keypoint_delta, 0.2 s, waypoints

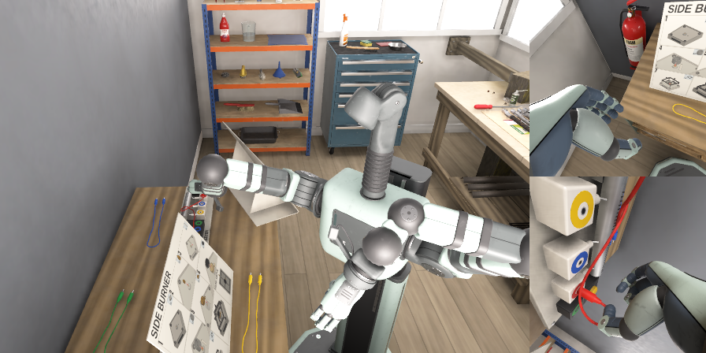R -267 888 1269, 2 50 86, -100 3 1, 12, tips 14 22 91, 15 57 91, 5 36 62, -9 34 55. L 118 670 522, -18 87 46, 53 -31 79, 44, tips 12 -11 104, 17 -67 105, 3 -68 105, -11 -68 102. Base. Camera 1839, 0 55 84, 100 1 0

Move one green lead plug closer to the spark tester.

R489456481518525480509529482t500500499i500501500m500500501r500500500 L500500500503499504498501497t500500500i500500500m500500500r500500500 B500500500
